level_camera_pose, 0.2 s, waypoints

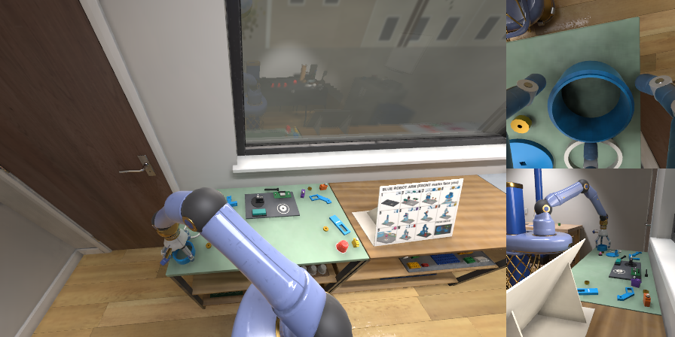R -316 784 323, 0 100 -1, -81 1 58, 105, tips 0 -61 147, 52 31 147, -52 30 147. Base. Camera 1623, 0 66 75, 100 0 0
R421696331500600499419501558105t500500500i500500500m500500500 B500500500

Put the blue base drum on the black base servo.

R421697331500600499419501558105
